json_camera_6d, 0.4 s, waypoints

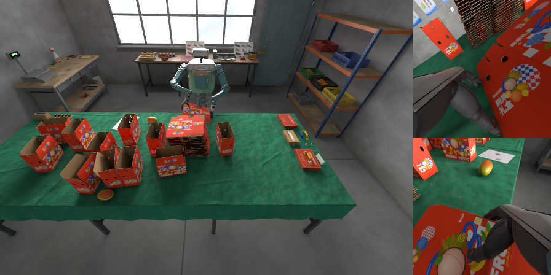R -259 -361 2204, 32 93 15, -93 29 22, 69, tips 15 6 124, 22 93 125, 4 87 125. L 54 -297 2260, -21 74 64, -8 -66 74, 96, tips 11 12 123, 20 -106 124, 4 -106 126. Base. Camera 1322, 1 -74 -67
{"right": {"position": [-0.259, -0.361, 2.204], "rotation": [-0.164, 0.211, -0.964, -0.931, 0.289, 0.222], "gripper": 0.069, "thumb": [0.015, 0.006, 0.124], "index": [0.022, 0.093, 0.125], "middle": [0.004, 0.087, 0.125]}, "left": {"position": [0.054, -0.297, 2.260], "rotation": [-0.974, -0.104, -0.199, -0.081, -0.664, 0.743], "gripper": 0.096, "thumb": [0.011, 0.012, 0.123], "index": [0.020, -0.106, 0.124], "middle": [0.004, -0.106, 0.126]}, "base": [0.000, 0.000, 0.000]}

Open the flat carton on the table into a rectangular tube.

{"right": {"position": [-0.233, -0.367, 2.201], "rotation": [-0.168, 0.218, -0.961, -0.926, 0.299, 0.229], "gripper": 0.064, "thumb": [0.015, 0.006, 0.124], "index": [0.021, 0.082, 0.126], "middle": [0.004, 0.088, 0.126]}, "left": {"position": [0.052, -0.298, 2.260], "rotation": [-0.929, -0.221, -0.295, -0.083, -0.656, 0.751], "gripper": 0.096, "thumb": [0.021, 0.012, 0.123], "index": [0.021, -0.106, 0.124], "middle": [0.004, -0.107, 0.126]}, "base": [0.000, 0.000, 0.000]}
